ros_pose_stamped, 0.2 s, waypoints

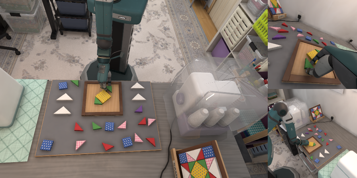R 470 132 38, 2 26 -96, 100 -9 0, 7, tips 15 31 125, 15 64 126, 7 44 69. Base. Camera 937 280 782, -56 -1 -83, -23 96 14
pose: {position: {x: 0.4701, y: 0.1323, z: 0.0382}, orientation: {x: -0.732, y: -0.668, z: -0.098, w: 0.091}}
gripper: {position: 0.0075}
thumb: {thumb_x: 0.0155, thumb_y: 0.0313, thumb_z: 0.1245}
index: {index_x: 0.0150, index_y: 0.0636, index_z: 0.1258}
middle: {middle_x: 0.0068, middle_y: 0.0439, middle_z: 0.0687}
base: {forward: 0.0000, left: 0.0000, turn_left: 0.000}

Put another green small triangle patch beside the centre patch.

pose: {position: {x: 0.4701, y: 0.1322, z: 0.0382}, orientation: {x: -0.732, y: -0.668, z: -0.098, w: 0.090}}
gripper: {position: 0.0000}
thumb: {thumb_x: 0.0155, thumb_y: 0.0353, thumb_z: 0.1235}
index: {index_x: 0.0160, index_y: 0.0596, index_z: 0.1248}
middle: {middle_x: 0.0067, middle_y: 0.0438, middle_z: 0.0685}
base: {forward: 0.0002, left: 0.0000, turn_left: 0.000}
